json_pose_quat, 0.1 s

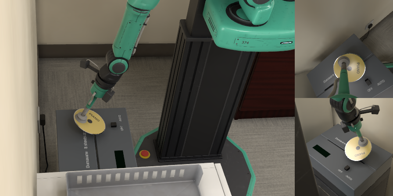R 80 -497 661, 1 -39 -92, -80 54 -24, 0. Camera 1256 -615 1885, -70 20 -68, 17 98 12
{"arm": {"position": [0.080, -0.497, 0.661], "rotation": [0.086, 0.442, -0.874, 0.182], "gripper": 0.000}}

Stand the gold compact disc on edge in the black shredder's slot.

{"arm": {"position": [0.086, -0.490, 0.674], "rotation": [0.112, 0.444, -0.852, 0.253]}}
